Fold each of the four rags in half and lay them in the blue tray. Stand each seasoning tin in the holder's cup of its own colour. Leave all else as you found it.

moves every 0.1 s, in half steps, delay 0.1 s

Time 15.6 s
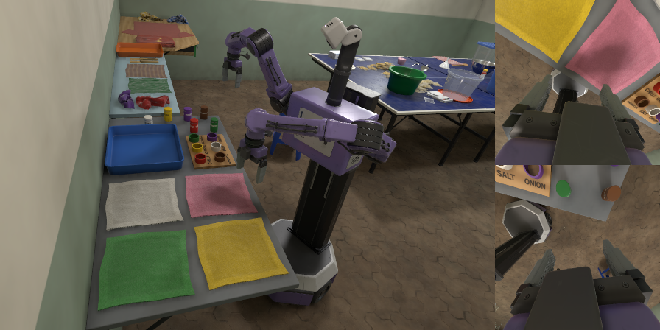C535 R497653655500600500433500574094e524578578 L523671477500600500433500574094e601605448

hold
R494500490500498500500 L499500498500498500500
R481502473500494500495 L497500499500494500495
R462504449500488500500 L492500497500488500500
R444506426500480500497e506508452 L488502496500482500497
R432508407500476500500e507510443 L485502495500476500500
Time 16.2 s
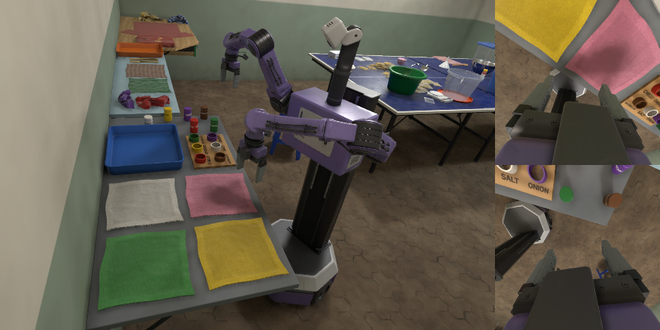C535 R493653650500600500430500572086e524578576 L522671477500600500430500572086e601605448

R426510398500474500496e508512441 L484504493500474500496
R427512394500474500500e512512443 L484504493500474500500
R430514392498474501497e513514447 L485504495500474500497
R436516390498472501500e514514449 L485506495500472500500
R441520388498472501495e516514448 L483506494500472500495
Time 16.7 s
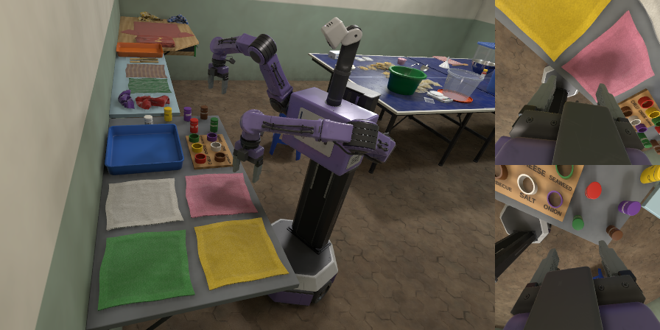C535 R479656630500600501418500558079e526581564 L519671475500600500418500558079e599606450

R449522385500470500500e520514449 L483508494500470500500
R457524379500470500496e525514449 L483508494500470500496
R472526378498468501500e532514446 L483510494500468500500
R489528377498468501500e543514446 L483510494501468502500
R501524400498472501500e543502467 L485508495501474502500
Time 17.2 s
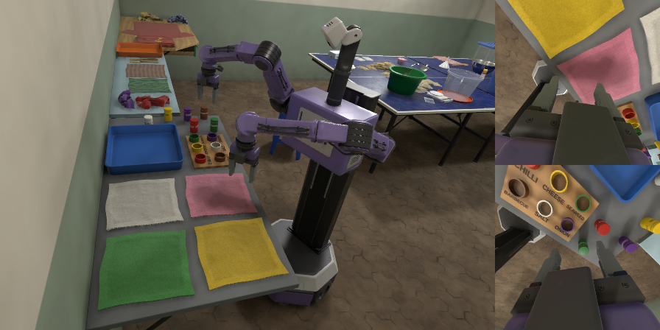C535 R470660606500600501408500539070e530584553 L516673474501600500408501539070e596607451

R503514438e538484502
Re530466535 L496502500498492501500
R502502495498498501497e524458555 L499500503498496501497
R506508478498494501500e530462548 L496502502498494501500
R515518440500486500495e540476518 L490508497500486500496
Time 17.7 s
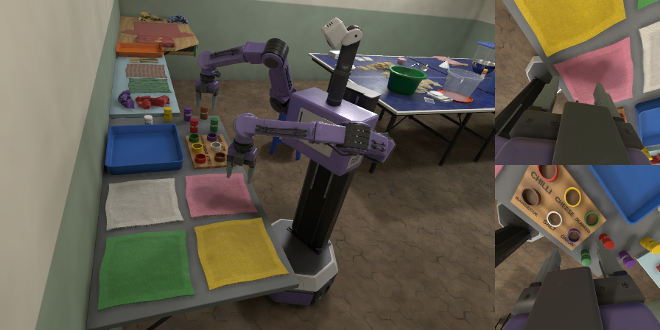C535 R470663595500600500405500530067e538581553 L514674474500600500404500530067e594608452

R524528404500478500500e548494485 L485516495500478500500
R529536385500474500497e550498480 L483520494500474500497
R532540381500474500500e546492496 L483524494500474500500
R531544384500474500497e538486508 L483526496500474500500
R531546386498474501500e531488511 L482530499500474500500
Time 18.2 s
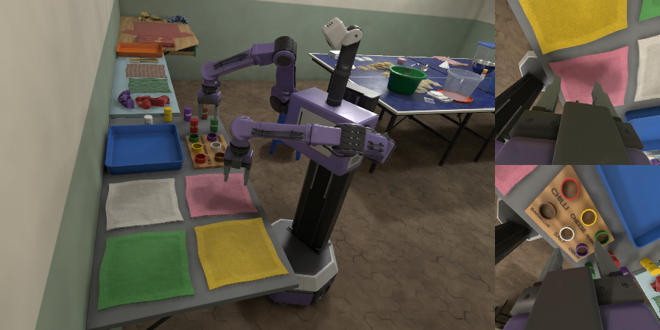C535 R475670576500600501401500515059e546578554 L511678473500600500401500515062e592610453

R531548386498474501500e518488517 L483532500500474500495
R533550385497476499500e503488524 L484536498500476500500
R532550383499476498495e494490522 L484534498501476502500
R533552385499476498500e486498512 L485536500501478502500
R531552386498476501500e477502503 L484536502500478500495
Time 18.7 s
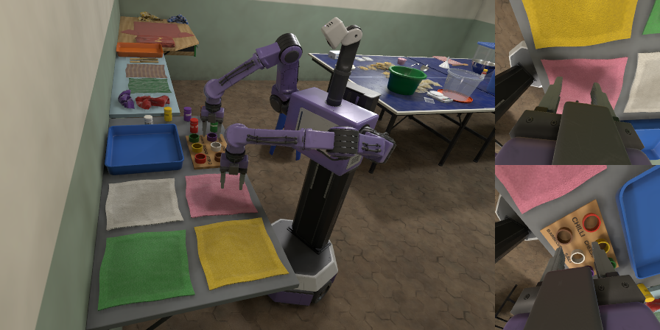C535 R482680553500600501400500498054e550576557 L508684473500600500400500497057e588615454

R531554386498476501500e469506498 L485538500500478500500
R531556386498478501497e467512488 L485540500500478500500
R531554395497480499500e465516484 L487538499500478500500
R529546406497482499500e469518482 L487534501500482500500
R523536428497486499500e475516482 L492524501498486501500
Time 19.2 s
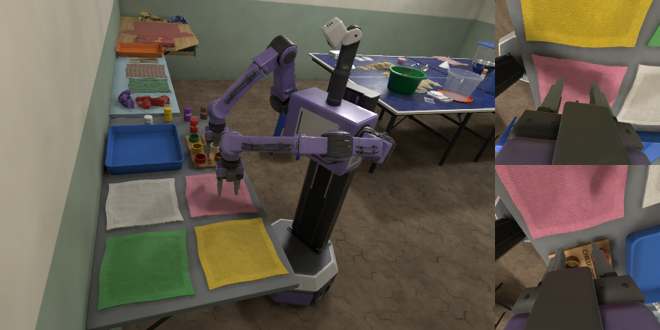C535 R488691530500600501402500482051e545577555 L504692473500600500402501481052e585620456

R518526448498490501500e484514483 L494518502498490501500
R509516468498494501500 L496510502
R507510484
hold
hold
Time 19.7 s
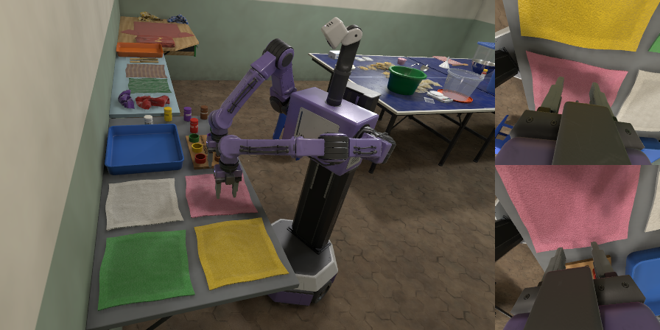C535 R491695522500600500403500476051e542580552 L503695473500600499403500476052e584622457

hold
R500500500 L500502500
R500508500 L500510500
R498520501 L500520500
R498536501 L498536501
R498550501 L496550502
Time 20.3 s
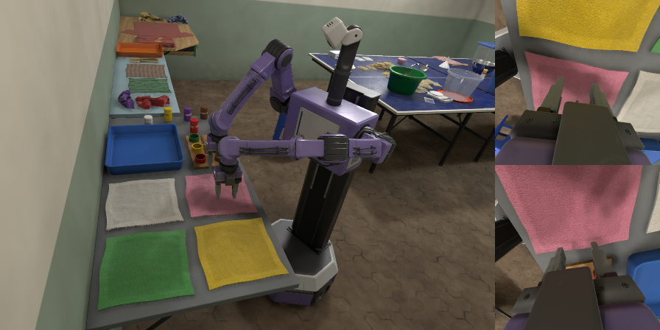C535 R491697522500600500403500476051e541580551 L503697473500600499403500476052e583623457

R498558501 L496558502
R499560503 L498560501
R499554503 L499554503
R499546503 L499548503
R500534500 L499534503501500502500
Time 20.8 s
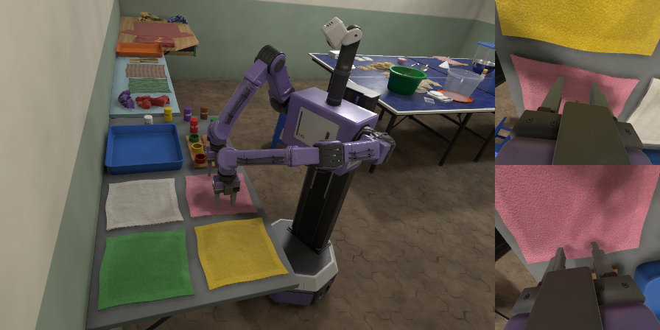C535 R491708522500600500403500476051e534585548 L503708473500600500403500476052e582629457

R500524500 L499524503
L500512500
R500506500 L500506500
hold
hold
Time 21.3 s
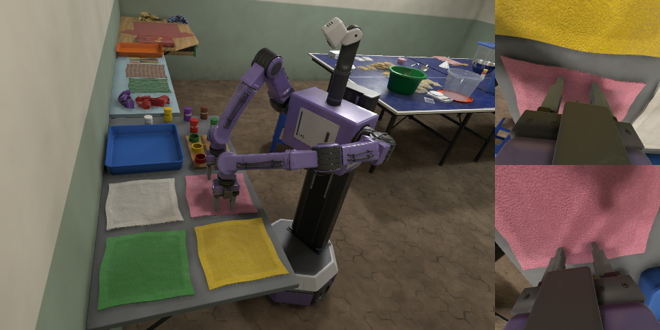C535 R491712522500600500403500476051e532588546 L503712473500600500403500476052e581632457

hold
R500504500 L500504500
R500506500 L500508500
R500510500 L500510500
R500510500 L500510500
R500508500 L500508500
R500504500500500500497 L500504500500500500497
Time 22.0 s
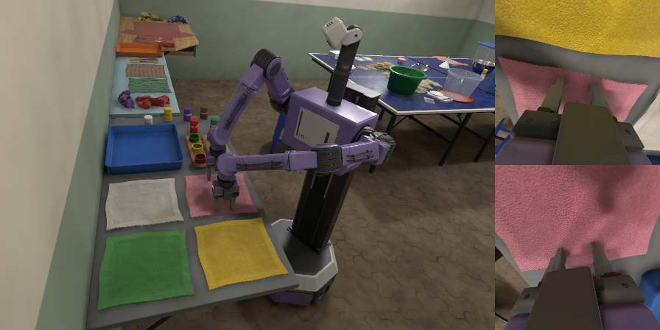C535 R491714522500600500403500476051e531589546 L502714473500600500403500476052e581633458

L500504500500500500496
hold
hold
hold
hold
R500502500500500500493 L500502500500500500493
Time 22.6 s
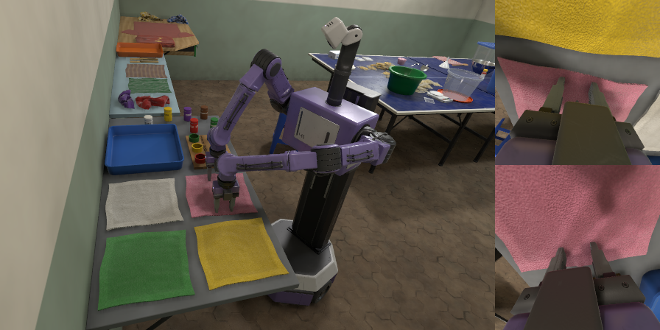C535 R491714522500600500403500476048e530589546 L503714473500600500403500476048e581633458

R500504500
hold
L500504500
R500504500500500500493 L500504500500500500493
hold
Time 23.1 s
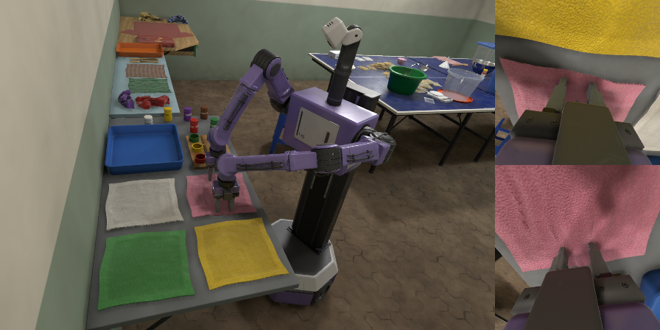C535 R491714522500600500403500476035e530589546 L503714474499600500403499476035e581633458

R500504500500500500497
hold
R500504500502500499495 L499504498502500499493
hold
L499504498500500500497
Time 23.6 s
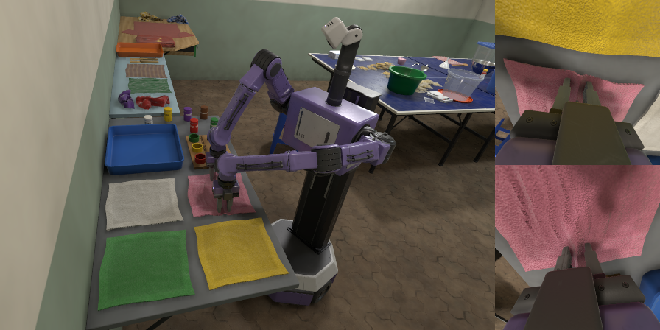C535 R491714522500600500403500476028e530589545 L503714474500600500403500476028e581633458

hold
hold
hold
R500504500500500500492 L499502498499500498495
hold
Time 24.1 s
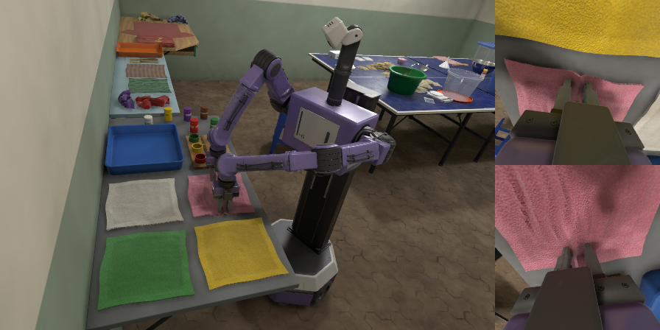C535 R491714522500600500403500476028e531589545 L503714474499600500403499476021e581633458

hold
hold
hold
R500504500500500500493 L499504498500500500493
hold
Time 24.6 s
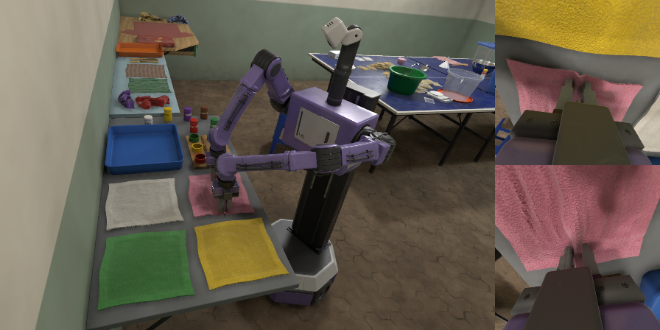C535 R491714522500600500403500476014e531589545 L503714474500600500403500476014e581633458

hold
L499504498500500500497
R500504500499500498494 L499504498500500500495
hold
L500504500500500500497
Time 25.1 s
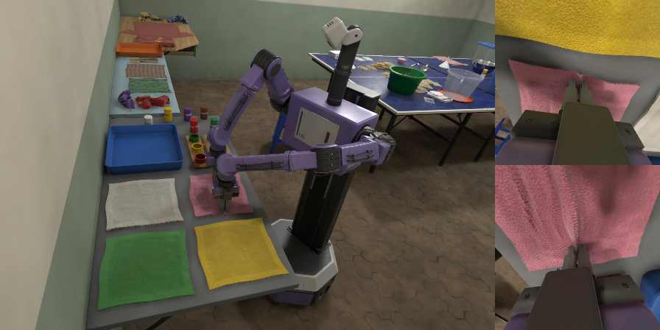C535 R491714522500600500403500476007e531589545 L503714473500600500403500476010e581633458

hold
R500504500500500500495
hold
hold
L500502500500500500490
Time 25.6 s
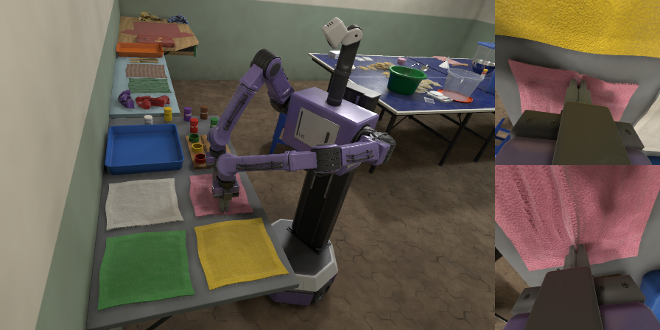C535 R491714522500600500403500476004e530589546 L502714473500600500403500476006e581633458

hold
hold
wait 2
R500490500 L500490500
R500474500e520488502 L500474500
R500450500500502500500e532476511 L500450500
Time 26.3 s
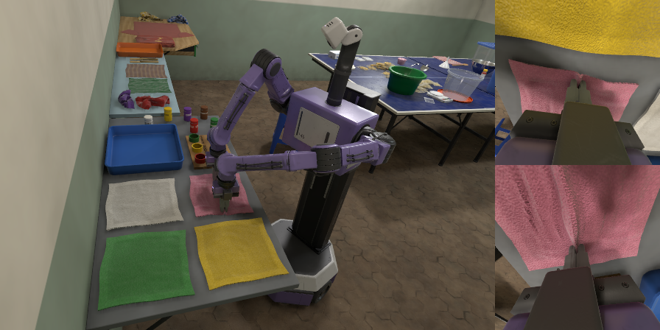C535 R491714522500600500403500476004e530589546 L502714474500600500403500476005e581633458

R500432500 L502430499
R500418500 L502418499
R500416500 L502416499
R497416499500498500500 L499416498
R497416497501496502500e532464541 L499416498501498502500
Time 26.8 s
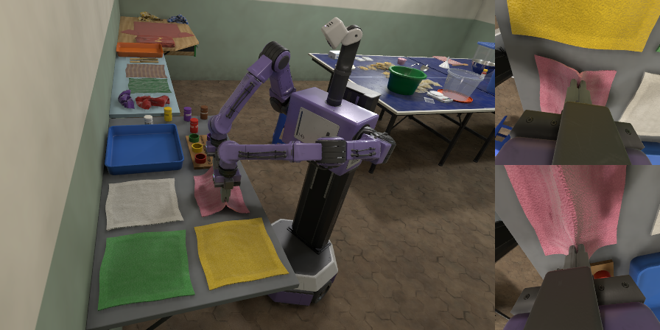C535 R491699522500600499403500476004e538582550 L503699473500600500403500476005e583626457

R494416496500494504500e530468542 L500416496500496504500
R493416492500494504500 L504416494498494505500
R489416489499492507500 L503416492499492507500
R487416484499490507500 L504416490497490508500
R482420477497486510500 L502420484497486510500
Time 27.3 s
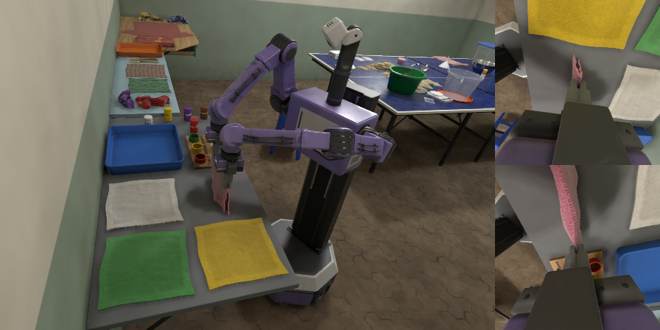C535 R489682520497600499404496472004e545576558 L503682472496600499404496473005e586617457

R477424470496484512500 L504424479496482512500
R472430462495480515500 L504430472495480513500
R468436453495478515500 L504434466495478515500
R465442445493476516500 L504442462493476516500
R463448440493474516500 L502448458493474516500
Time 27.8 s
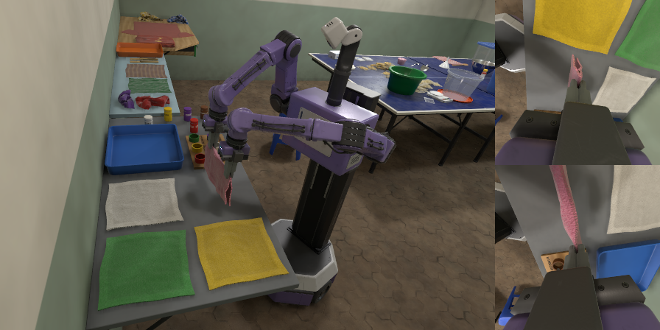C535 R484667513488599495409487461004e549574561 L504667467488599495409487461005e592609454

R460454434491472515500e487506490 L502454456491472515500
R459458432491472515500e482510488 L502458456491470515500
R458464429489472515500 L502464456491470515500
R459468426489470515500 L501468454489470515500
R459472426489470515500 L501472454489470515500
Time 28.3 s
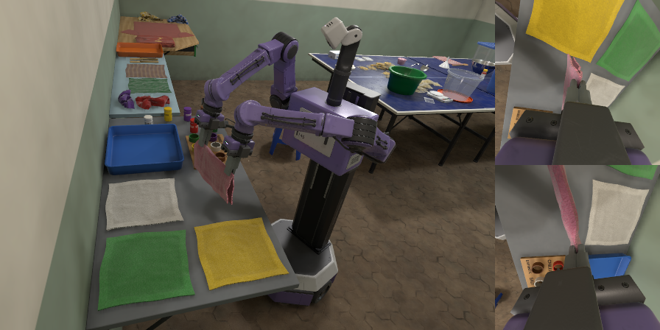C535 R476658499480597486420476446004e546575560 L504658459480597486420475445005e597604452

R460476423489470515500 L501476454488470513500
R460480423487470516500 L500480457488470513500
R463484424486472514500 L498482458488470513500
R466486432487474512500 L498486462487474512500e507484506
R471490440489478511500 L498490468489478511500e505486507
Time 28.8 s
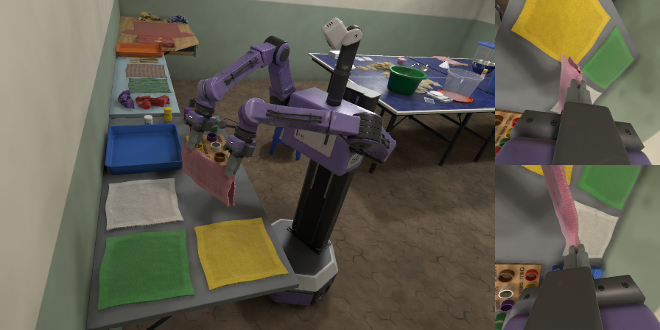C535 R468654484475593474435464433004e538578557 L504654449475593474436464432005e601601451

R479492454492482507500 L499494477492482507500
R487496469494488507500 L500498485493488505500
R492498481495492504500
L500498496498496501500
hold
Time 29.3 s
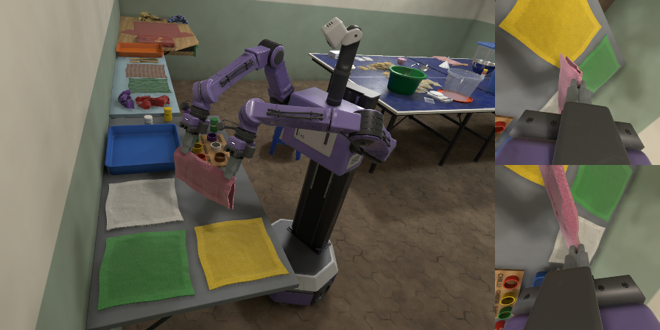C535 R464653476474591467444458428004e533581555 L504653445474591467444458429005e601599453

hold
hold
hold
hold
hold
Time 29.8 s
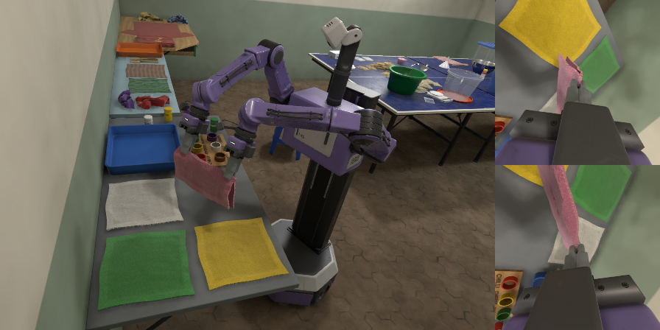C535 R464653476474591467445458428004e533582555 L504653445474591467445458428005e601599453

hold
hold
hold
B500500498
B500500493
B500500485
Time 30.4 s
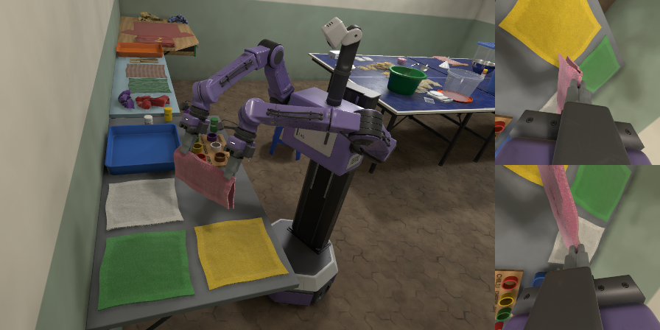C535 R464653476474591467444458429004e533582555 L504653446474591467444458428005e601599453

B500500475
R497500503 L497500503 B500500466
B500500458
R498498505 B500500450
L499498503 B500500443
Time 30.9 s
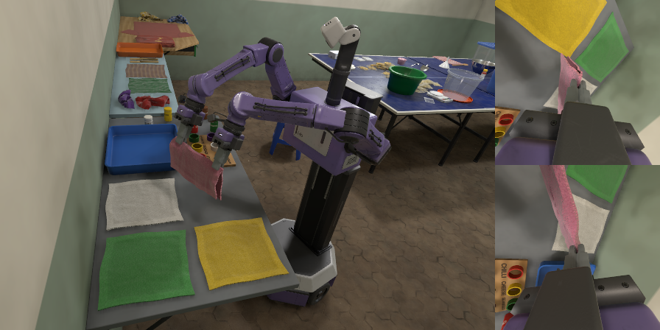C535 R456653494470591470437458435004e533582563 L492653459471591470437458435005e591599455

B500500437
L499498503498502501500 B500500432
R501500502500502500500 B500500427
R501500502 L501500502 B500500422
B500500419
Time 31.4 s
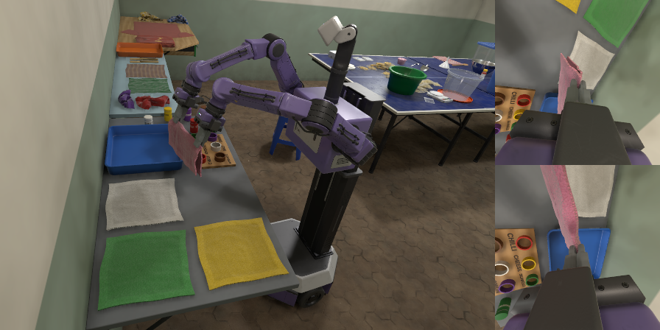C535 R446653535464591478423458453004e537581582 L472653492464591478423458453005e568599463

B500500417
R501498502 L501498502500502500500 B500500416
B500500415
B500500415
B500500417
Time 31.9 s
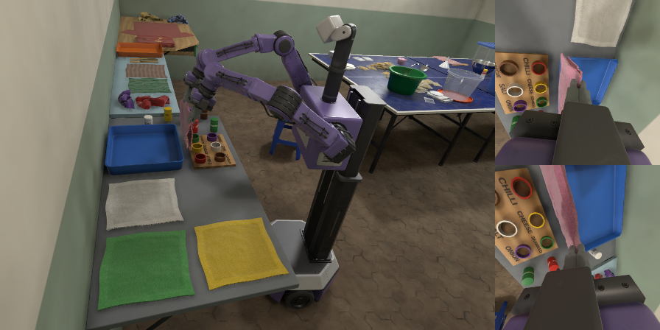C535 R448653587459591490412458479004e549581604 L460653538459591490412458479005e543599481

B500500419
B500500423
B500500427
B500500432
L501500497 B500500438
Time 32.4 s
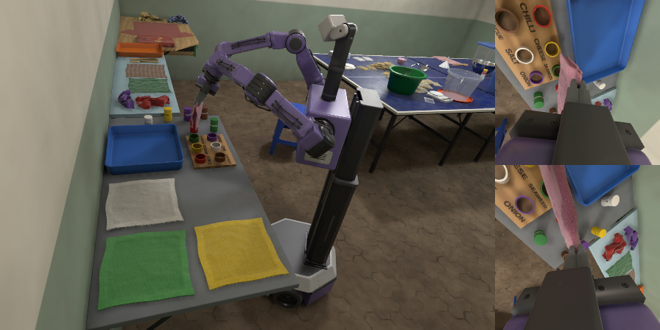C535 R464653632458591502409458504004e566581620 L461653582458591502410458505005e525599504

R499500498 B500500445
B500500452
B500500460
L498500496 B500500468
R498500496 B500500477
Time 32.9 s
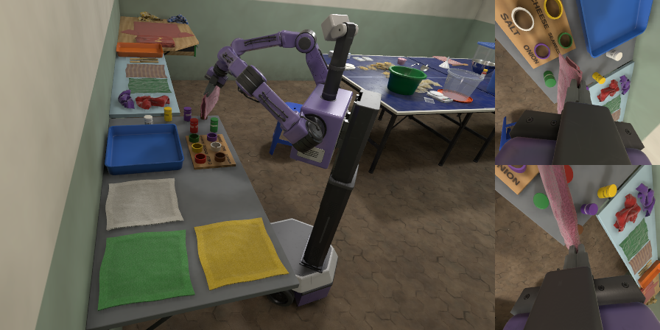C535 R481653658459591510412458521004e580581628 L469653609459590510412457521005e517599522

B500500485
L498500496500500500500
B505500506
B514500520
R495500498 L497500497 B524501535
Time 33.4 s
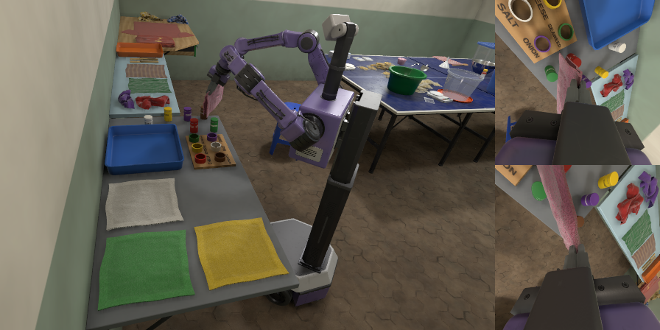C535 R483652661459590511412457523004e583582629 L470652613458590511413457523005e515599527

L490504497499500498500 B533501548
R490504496 B541502559
L494502496 B547503567
B551503573
R498500496500498500500 B554504574
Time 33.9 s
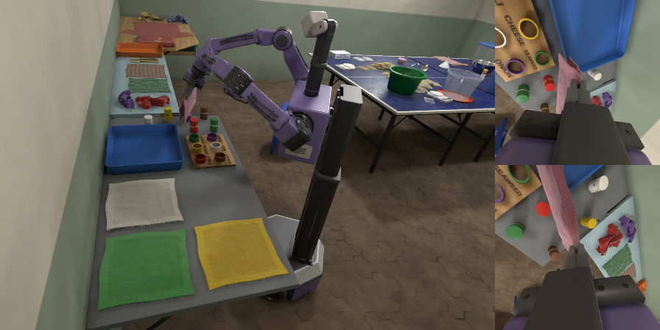C535 R444653639458591502410458505004e552582629 L441653589458591502410458505005e504599515

L501500497500498500500 B554504576
B552504574
B548503567
B542503559
B535502549
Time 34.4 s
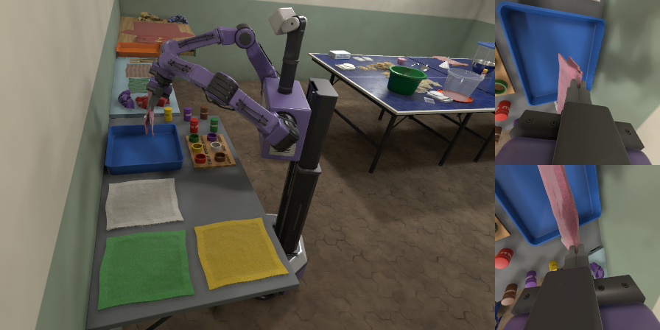C535 R401653599459591491411458481004e508582618 L412653551459591491411458481005e493599496

R505496502 B527501537
L503496503 B517501522
R505498507 B507501510
R507496508 L505496507
hold
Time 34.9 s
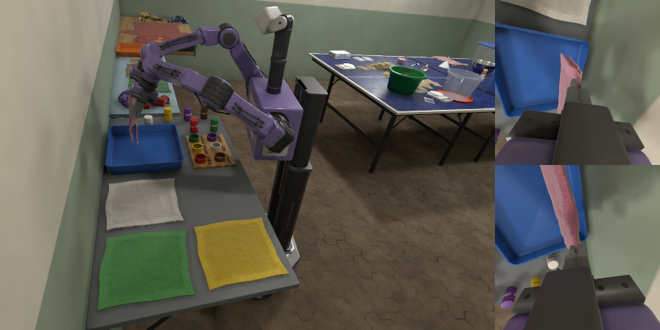C535 R388653582460591487414458472004e490582610 L404653535460591487414458472005e489599486

hold
hold
hold
hold
hold
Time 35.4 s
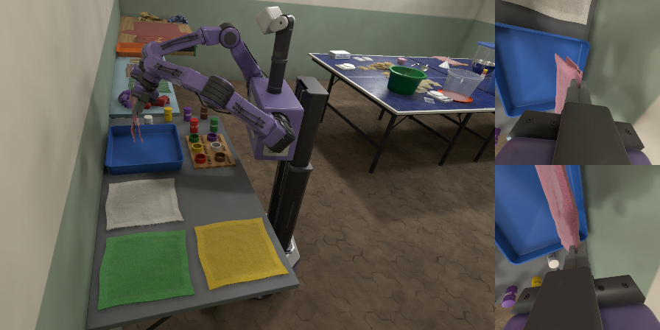C535 R389653583460591487414458472004e490581610 L404653535460591487414458472005e489599487

B500500500
hold
hold
hold
hold
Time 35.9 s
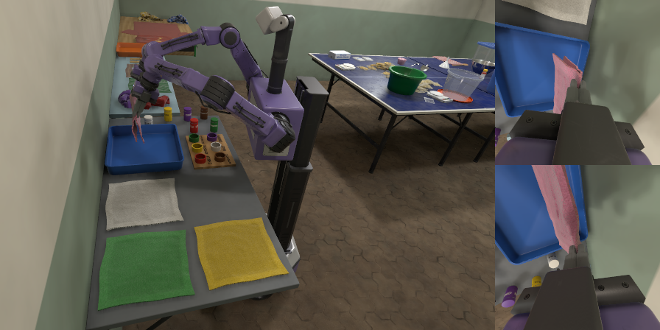C535 R389653583460591487414458472004e490581610 L404653535460591487414458472005e489599487

hold
hold
hold
hold
hold
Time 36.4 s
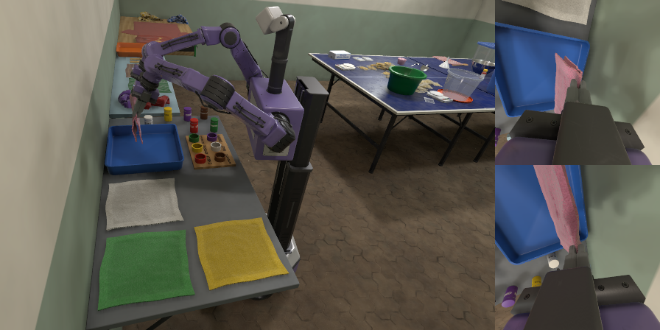C535 R389653583460591487414458472004e490581610 L404653536460591487414458472005e489599487

hold
hold
hold
hold
hold
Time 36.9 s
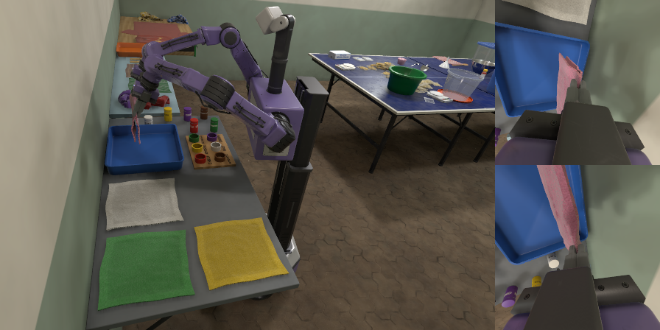C535 R389653583460591487414458472004e490581610 L404653536460591487414458472005e489599487

hold
hold
hold
hold
hold
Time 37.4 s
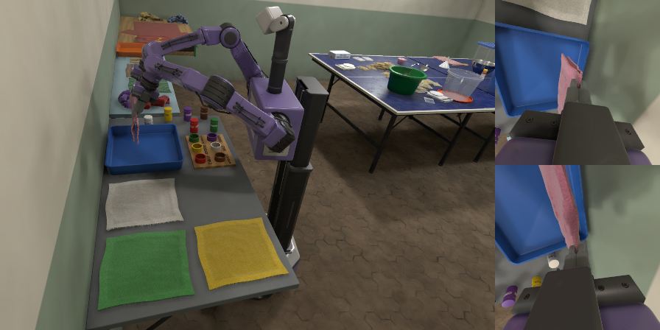C535 R389653583460591487414458472004e490581610 L404653536460591487414458472005e489599487

hold
hold
hold
hold
hold
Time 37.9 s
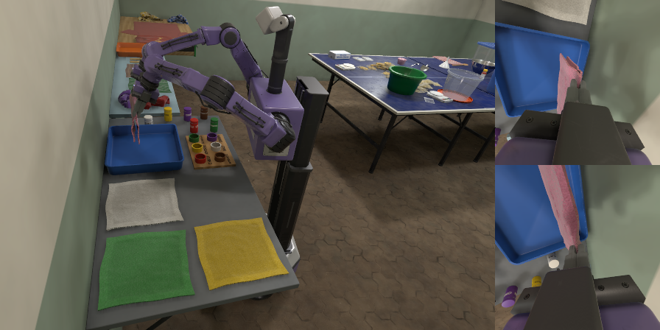C535 R389653583460591487414458472004e490581610 L404653536460591487414458472005e489599487

hold
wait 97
R500500500 L500500500
R493502499501500502500 L493502499501500502500
R484506498 L483506496
R470512495500500504500 L470512495500500504500
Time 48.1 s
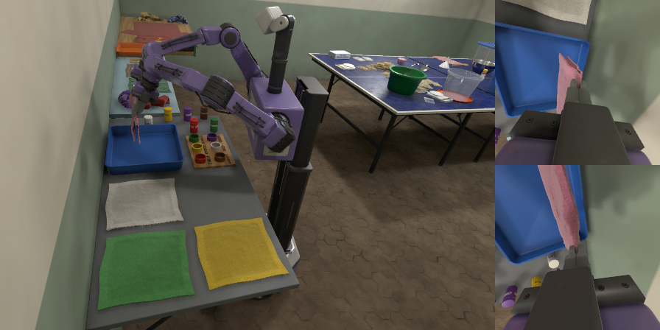C535 R389653583460591487414458472004e490582610 L404653536460591487414458472005e489599487

R460518492498500505500 L460518492500500504500
R456522492499500507500 L454524493499500507500
R454526493499500507500 L453526491499500507500
R456528492499500507500 L453528491499500507500
R458528491499500507500 L455530490499500507500
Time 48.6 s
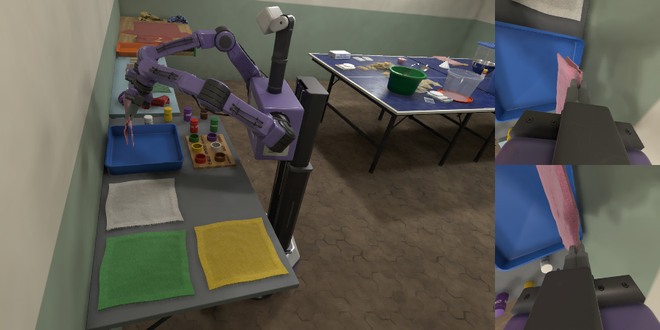C535 R382656582457589486415455473004e484586609 L397656534457589486415455473005e486603489

R459532491499500507500 L458532491499500507500
R460534492499500507500 L460534492
R464538491 L465538493498500505500
R467540492500500504500 L467540492
R471542492 L468542491
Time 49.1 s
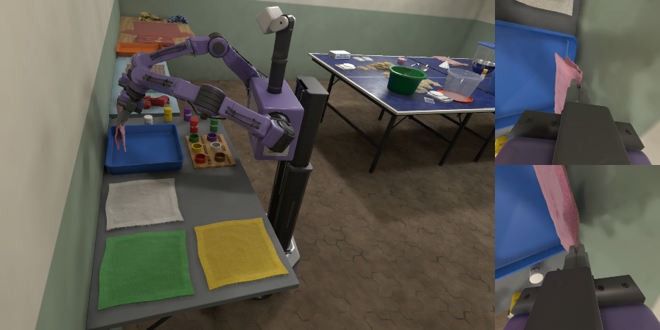C535 R373663580453587485417451474004e478593608 L388663532454587486417451474005e482609492

R472544494 L471544492
R475546493 L475546493501500502500
R478548494 L478548494
R483550494 L483550496
R488550496 L488550496
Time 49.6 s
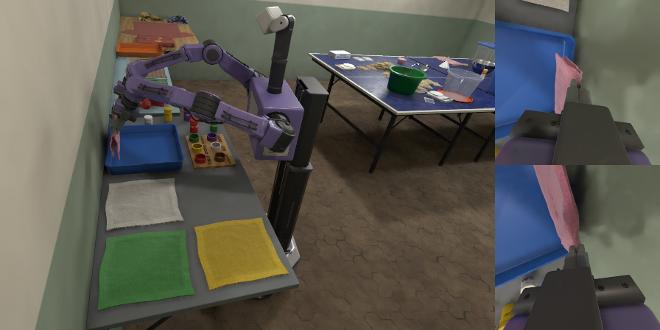C535 R368672578453587485417451474004e472601606 L382672531453587485417451474005e479616494

R496550500499500503500 L497552499499500503500
R505550502498500505500 L504550500498500505500
R512548504499500507500 L512548504499500507500
R519546505499500507500 L519544505499500509500
R526540507499500507500 L527542508499500507500
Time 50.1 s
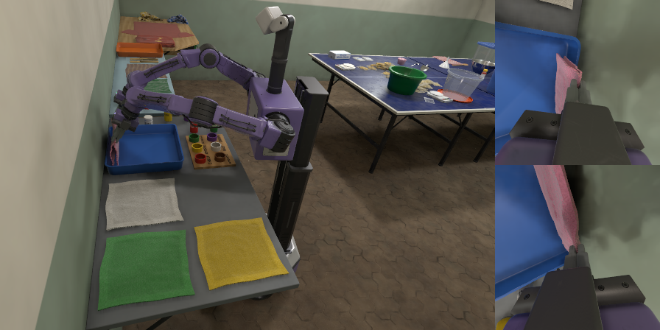C535 R367683578451586485418449474004e470605606 L382683531451586485418449475005e478620494

R532538509497500508500 L532538509499500507500
R537534511497500508500 L537534511499500507500
R539532512499500507500 L539532512499500507500
R541530511499500507500 L539532512499500507500
R539532512499500507500 L539534512497500508500
